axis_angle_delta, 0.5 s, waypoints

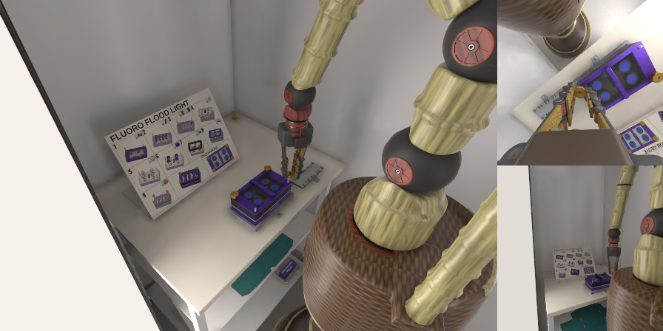R 311 -196 129, 0 0 -100, 82 58 0, 23. Base. Camera 166 514 775, 29 -70 -66, -93 -38 0

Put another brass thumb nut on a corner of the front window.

position: 0.5 -0.6 -1.7; gripper: 1.3
base: 0.0 -0.1 0.0
